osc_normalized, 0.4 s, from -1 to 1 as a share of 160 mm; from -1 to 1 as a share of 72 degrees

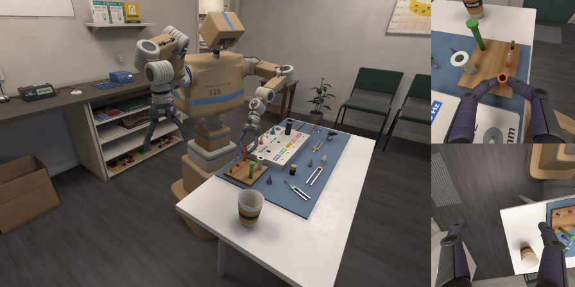R 417 -527 251, 0 0 -100, 0 100 0, 126, tips 0 -74 146, 0 74 147. L 436 -133 79, 34 -62 -71, -87 -49 0, 9, tips 0 13 146, 0 -13 146. Base. Camera 1064 -828 634, -68 55 -49, 62 78 2

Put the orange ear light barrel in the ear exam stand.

[0.000, 0.000, 0.000, 0.000, 0.000, 0.000, -1.00, 0.000, 0.000, 0.000, 0.000, 0.000, 0.000, 0.003, 0.204, 0.242, 0.001, 0.000, 0.059, 1.00, 0.000, 0.000, 0.000, 0.000, 0.000, 0.000, 0.000, 0.000, 0.000]
